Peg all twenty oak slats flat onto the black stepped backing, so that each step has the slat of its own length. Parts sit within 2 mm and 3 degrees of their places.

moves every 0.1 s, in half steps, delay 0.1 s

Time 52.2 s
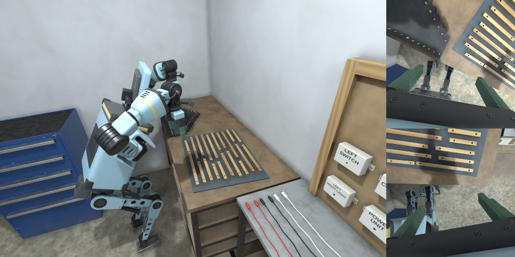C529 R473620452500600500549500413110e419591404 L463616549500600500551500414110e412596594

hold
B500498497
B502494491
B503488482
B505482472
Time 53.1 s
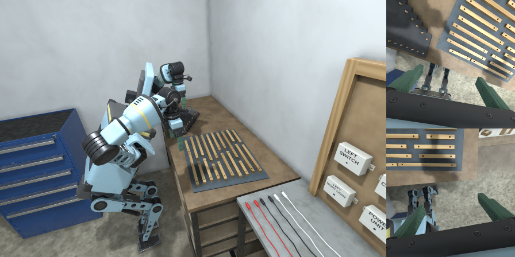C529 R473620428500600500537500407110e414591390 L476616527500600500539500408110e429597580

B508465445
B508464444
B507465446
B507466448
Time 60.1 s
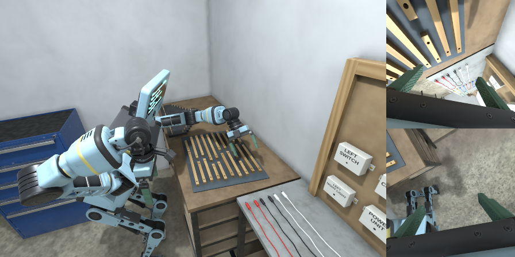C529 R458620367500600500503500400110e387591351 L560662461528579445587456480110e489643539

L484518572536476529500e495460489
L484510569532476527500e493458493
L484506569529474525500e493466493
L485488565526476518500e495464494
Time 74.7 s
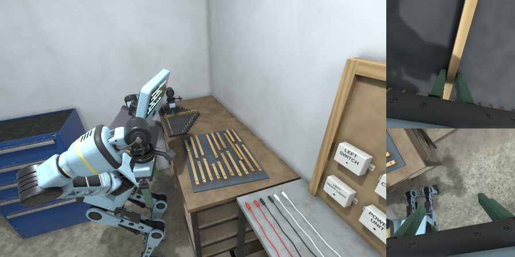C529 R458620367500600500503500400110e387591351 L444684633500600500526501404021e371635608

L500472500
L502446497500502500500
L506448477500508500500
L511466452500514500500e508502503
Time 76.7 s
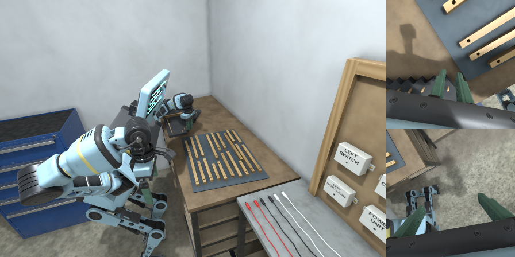C529 R458620367500600500503500400110e387591351 L483673552500600501439501421021e442649608

L505500387500532500500e579452445
L498500387500532500500e576452436
L492500388500532500500e575468430
L488500387497534501500e573482422
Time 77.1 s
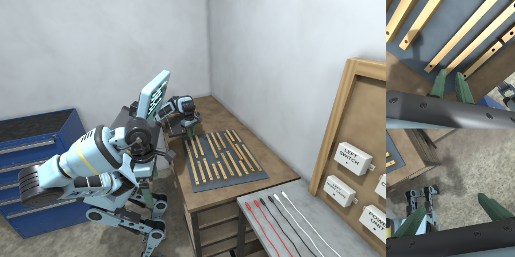C529 R458620367500600500503500400110e387591351 L485673524500600501420501441021e464637592

L488504387497534501500e571490411
L491500387499534502500e567488403
L498500387499532502500
L503502390500532500500
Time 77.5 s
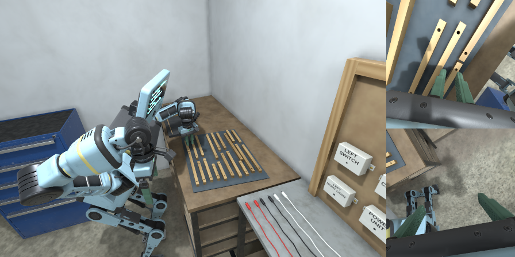C529 R458620367500600500503500400110e387591351 L483674499500600501407500463021e479635571

L507512405498528499500
L511524425498522499500
L507534454498514499500
L504536476
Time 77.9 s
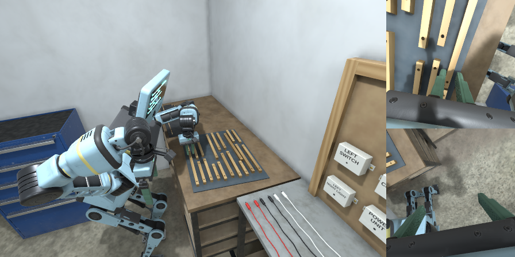C529 R458620367500600500503500400110e387591351 L485676482500600501402500480021e485636557

L503524492497502501500
hold
L502500501500500500500
hold
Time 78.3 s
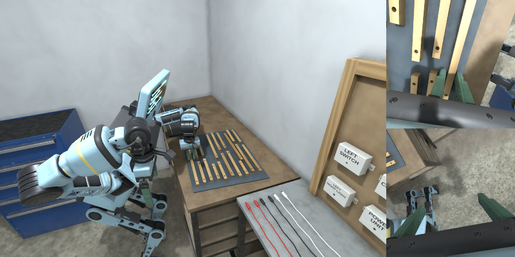C529 R458620367500600500503500400110e387591351 L485681479500600500402500483021e486639554

hold
L498502499
L495506497
L497514498
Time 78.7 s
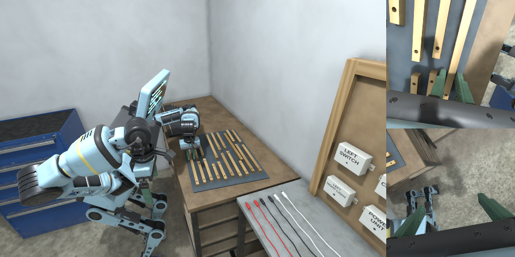C529 R458620367500600500503500400110e387591351 L485682478500600500402500483021e486639554

L498520499
L500524500
L500522500e500506500
L500514500
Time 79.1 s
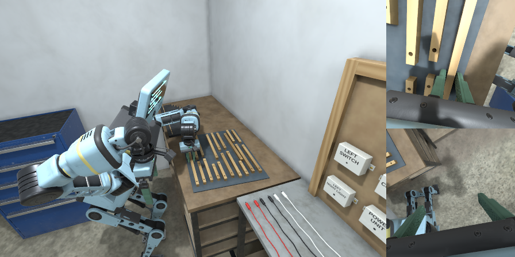C529 R458620367500600500503500400110e387591351 L485686478500600500402500483021e486642554

hold
hold
L500500500500500500479
hold
hold
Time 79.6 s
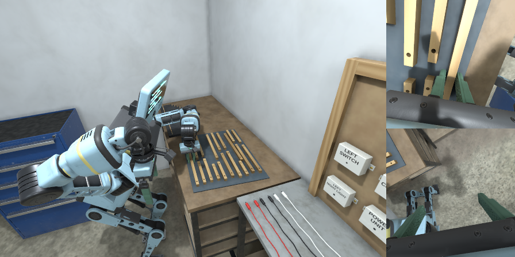C529 R458620367500600500503500400110e387591351 L485687478500600500402500483014e486642554

hold
L500496500
L500472500
L499444504500498500500
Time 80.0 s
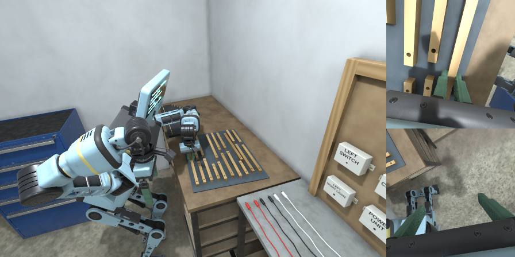C529 R458620367500600500503500400110e387591351 L485685478500600500402500483014e486641554

L496438524500492500500
Re500500500 L493446549500484500500e479452548
L489468580500476500500e463450579
L488488601500468500500
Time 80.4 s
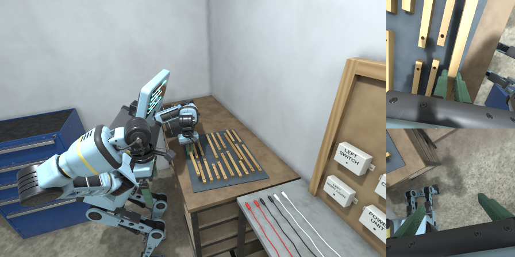C529 R458620367500600500503500400110e387591351 L484674485500600500403500474014e484634559

L496500611500464500500
L505500613500464500500
L513500611502464501500
L516500611502464501500e429514589
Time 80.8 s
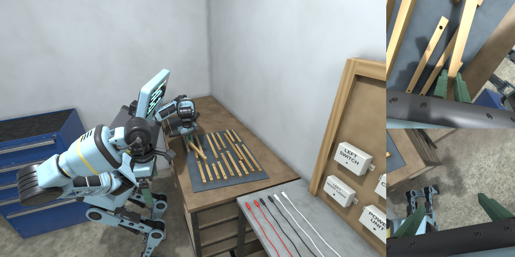C529 R458620367500600500503500400110e387591350 L483674509500600500413500450014e472633581

L513500611500464500500e420512584
L510498612500464500500e416512576
L505498613500464500500
L496498611501464498500
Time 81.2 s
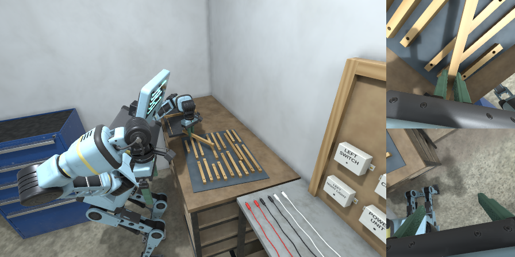C529 R458620367500600500503500400110e387592351 L485674537500600500433499426014e450637603

L486498612501464498500
L477500611502464501500
L469500608502466501500
L462500605502466501500
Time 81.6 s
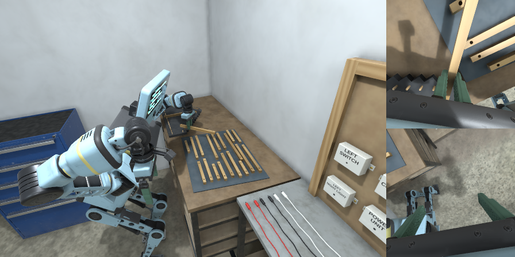C529 R458620367500600500503500400110e387592351 L482673558500600500452500412014e435641611

L453500599500464500500
L446500596500464500500
L440500594500464500500
L434500593502464501500
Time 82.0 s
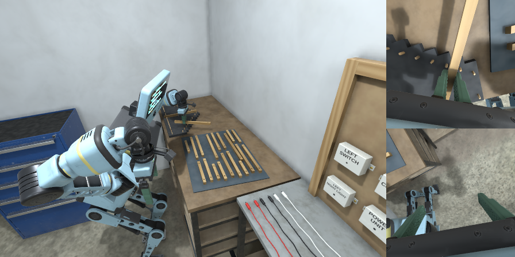C529 R458620367500600500503500400110e387592351 L471673580500600500477500403014e412645616

L435500591502464501500
L438500591500464500500
L442500594500464500500e408494482
L449500596500466500500e417474479
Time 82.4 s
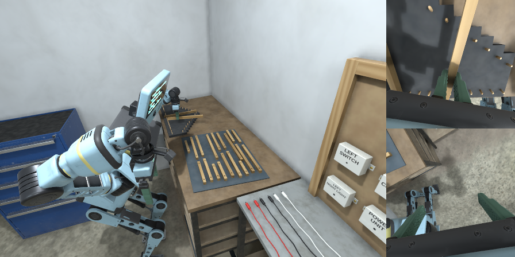C529 R458620367500600500503500400110e387592351 L457674599500600499504499400014e390649615

L461504585502470501500e436462480
L473510567503476499500e458466483
L487514544501486498500e470472487
L494516523500494500500e481482492
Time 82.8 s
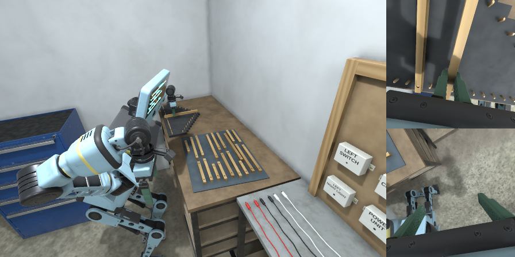C529 R458620367500600500503500400110e387591351 L448675616500600500524500403014e376642611

L497512508500498500500
hold
hold
hold
L502508501
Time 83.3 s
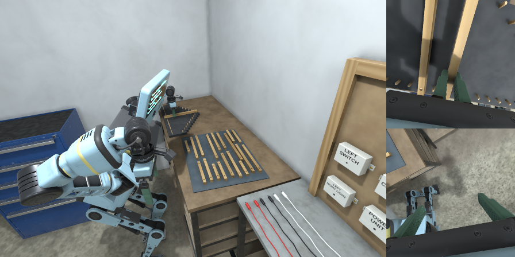C529 R458620367500600500503500400110e387591351 L448677618500600500526500403014e373640610

L503516499
L500518500
L500516500
L500520500
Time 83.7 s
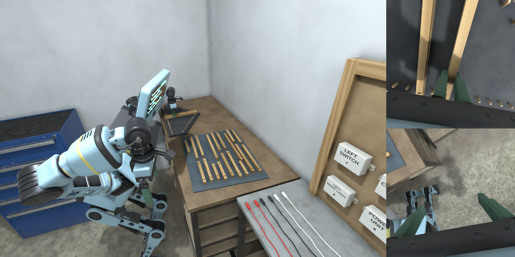C529 R458620367500600500503500400110e387591351 L448680618500600500526500403014e373640610

L500526500
L501518498
hold
hold
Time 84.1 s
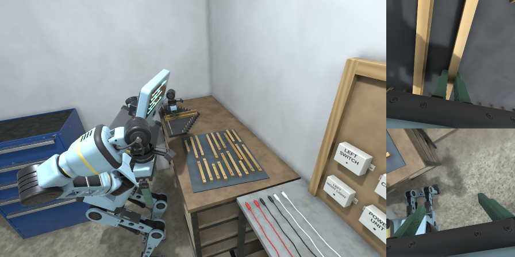C529 R458620367500600500503500400110e387591351 L448684618500600500526500404014e373639609

L500500500500500500510
L500500500500500500507
hold
hold
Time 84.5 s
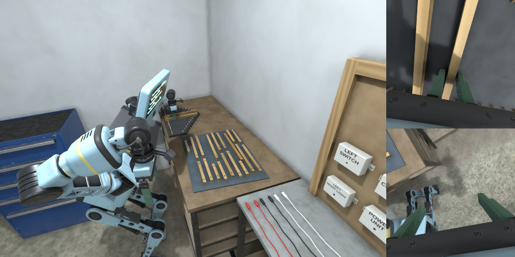C529 R458620367500600500503500400110e387591351 L448684618500600500526500404021e373639609

L500496500
L500472500
L502446497500502500500
L511448484500508500500e517482504
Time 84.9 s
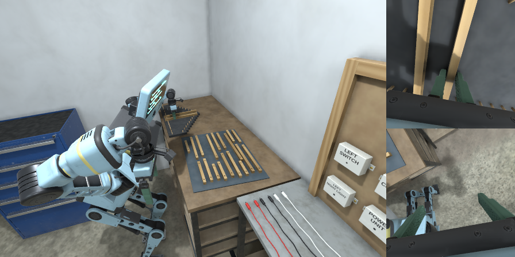C529 R458620367500600500503500400110e387591351 L448682618500600500526500404021e373639610

L523466467500516500500e521474505
L539484447500528500500e536482511
L549496432500536500500e554502518
L554500425500538500500e566516521
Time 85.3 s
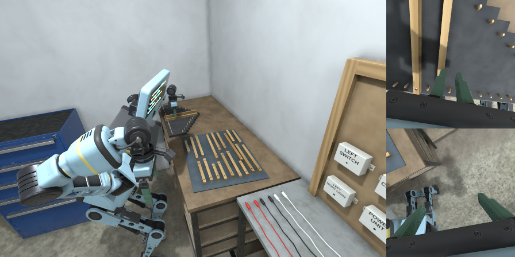C529 R458620367500600500503500400110e387591351 L453673611500600500514500401021e378635611

L555500424500540500500e576522521
L554500425500540500500e582526518
L552502424500540500500e592536515
L554500425500538500500
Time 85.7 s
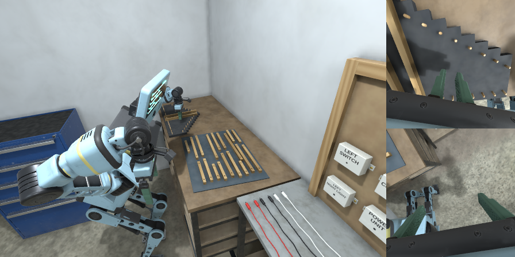C529 R458620367500600500503500400110e387591351 L465673595500600501485501401021e394640616

L555500424500538500500
L555500424500538500500
L555500424500540500500
L554500425498540499500
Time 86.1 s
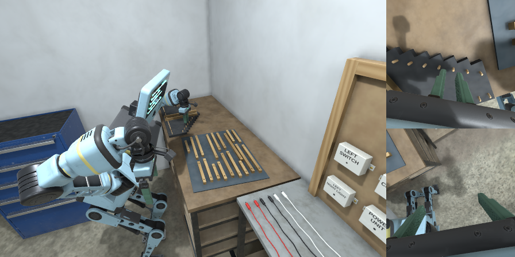C529 R458620367500600500503500400110e387591351 L479673577500600501454501411021e423649615

L554500425498538499500e591508473
L552500424500538500500e585484469
L553500423500540500500e580474465
L555500424500538500500e574472463
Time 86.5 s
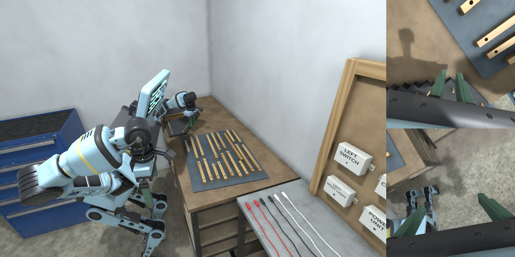C529 R458620367500600500503500400110e387591351 L489673562500600500432500426021e438649610

L554500425500538500500e570462458
Re499500502 L552500424498540499500e564456457
L553500423498540499500e563462451
L554500425500538500500e566478443
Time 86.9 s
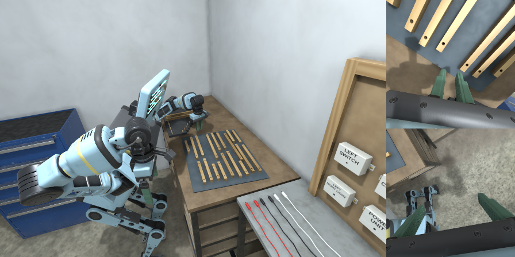C529 R458620367500600500503500400110e387591351 L501673546500600500414500450021e453642601

L553502427500538500500e561488443
L546512437498532499500e550498449
L535524449499526497500e536508462
L523534467498516499500e524518475
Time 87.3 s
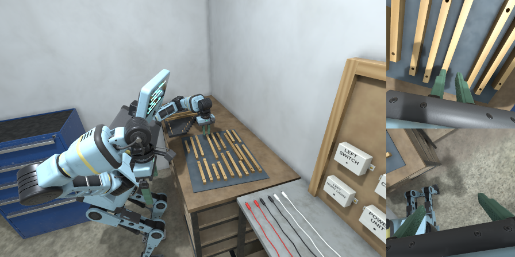C529 R458620367500600500503500400110e387591351 L512674531499600501403500475021e467638589

L510536485500508500500e512522489
L505522496e500508500
Re499496497 Le499500502
hold
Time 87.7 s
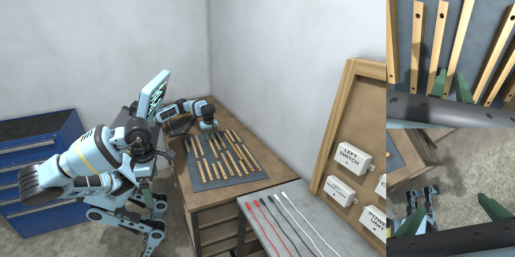C529 R458620367500600500503500400110e387591351 L515681526500600501401500483021e470641586

hold
hold
hold
hold
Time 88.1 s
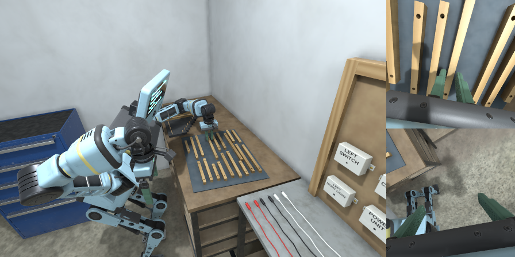C529 R458620367500600500503500400110e387591351 L515681526500600500402500483021e470641586

L499500502
hold
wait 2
L499510497
L499520497498500499500
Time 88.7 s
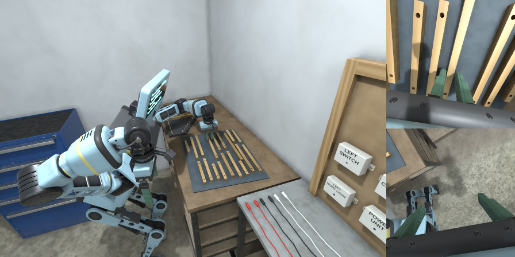C529 R458620367500600500503500400110e387591351 L515681526500600500402500483021e470641586

L499530497
L500530500
L500520500
L500508500
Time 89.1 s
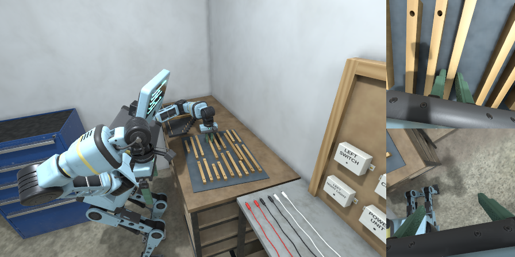C529 R458620367500600500503500400110e387591351 L515686526500600500402500483021e469644587

hold
hold
L500500500500500500479
hold
hold
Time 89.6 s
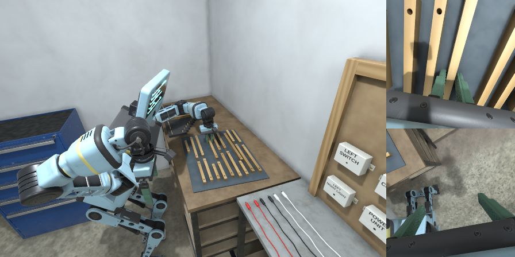C529 R458620367500600500503500400110e387591351 L515687526500600500402500483014e469645587

hold
L500484500
L500458500
L493438510500496500500
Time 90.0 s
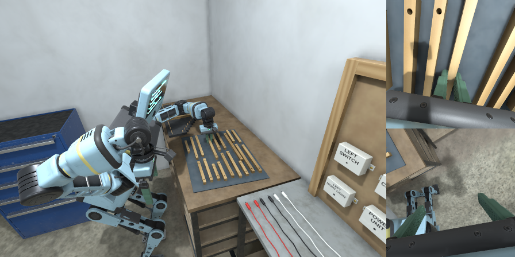C529 R458620367500600500503500400110e387591351 L515686526500600500402500483014e469644587

L481436528500488500500
L465452554500478500500e459476542
L451478578499468502500
L445496591499462502500
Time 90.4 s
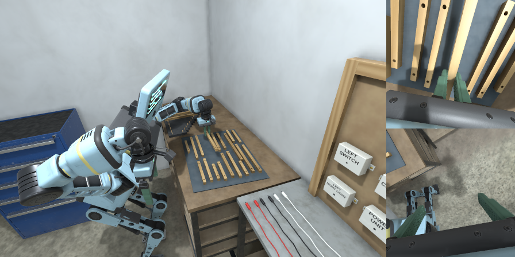C529 R458620367500600500503500400110e387591351 L511674532501600500403501474014e465639591

L442502594500462500500
L441500593502462501500
L441500593501460503500
L441500593499460502500
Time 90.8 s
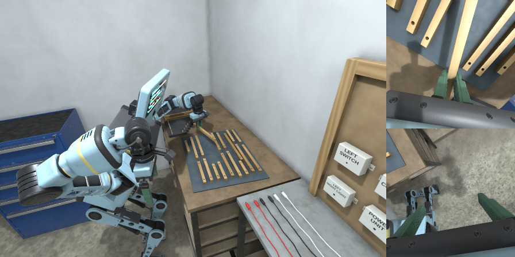C529 R458620367500600500503500400110e387591350 L497673554501600500417500445014e442641608

L441500593500462500500
L441500593500462500500
L442500594500462500500
L442500594502460501500
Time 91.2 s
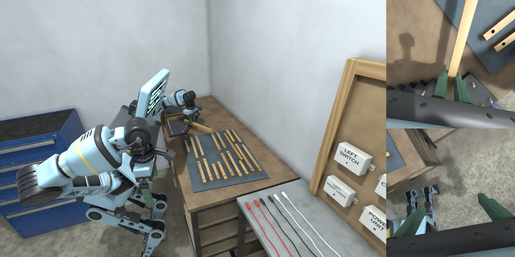C529 R458620367500600500503500400110e387591350 L484673575501600499437500423014e420644615

L442498594502460501500
L441500593500462500500e408512507
L441500593500462500500e414516501
L442500594500460500500e423516495
